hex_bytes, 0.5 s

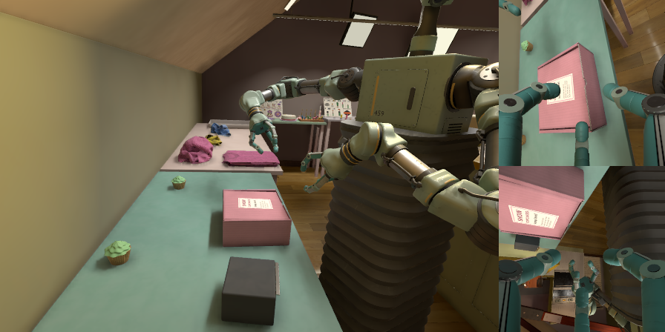R 89 233 988, 36 67 -65, 92 -38 11, 60, tips 0 -37 147, 33 19 147, -33 19 147. L 203 276 763, -44 67 59, 89 28 35, 59, tips 0 38 147, 33 -19 147, -33 -19 146. Base. Camera 480, 1 30 95, 100 -4 0

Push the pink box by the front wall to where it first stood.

done
